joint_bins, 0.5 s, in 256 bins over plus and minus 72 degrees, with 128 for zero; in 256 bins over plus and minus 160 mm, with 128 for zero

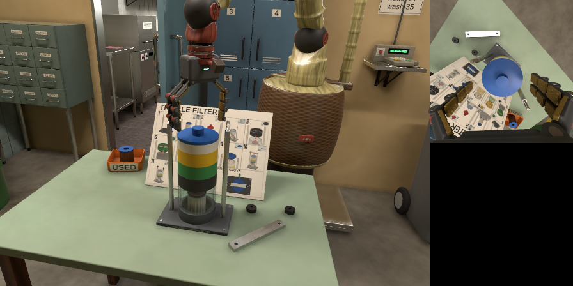R joints 36 30 25 70 0 54 107, 588 -401 300, 0 0 -100, 61 -79 0, 132. Torso joints 305. Camera 1337 -331 572, -92 -3 -40, -5 100 4

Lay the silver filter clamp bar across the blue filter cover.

113 124 130 133 128 126 95 255 128
